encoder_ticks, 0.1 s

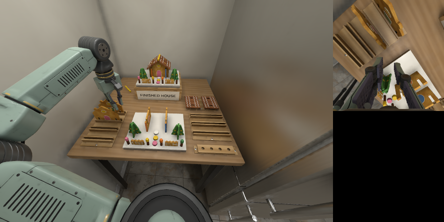R joints -80 107 73 96 73 102 109, 664 243 157, 5 2 -100, 77 -63 3, 24. Torso joints 618. Base. Head 0 43. Camera 239 0 503, 73 0 -68, 0 -100 0
1135,3263,2875,3143,2878,3211,3285,24,618,0,0,2048,2048,2537

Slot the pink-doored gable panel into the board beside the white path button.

1142,3282,2902,3055,2877,3225,3195,24,618,0,0,2048,2047,2537
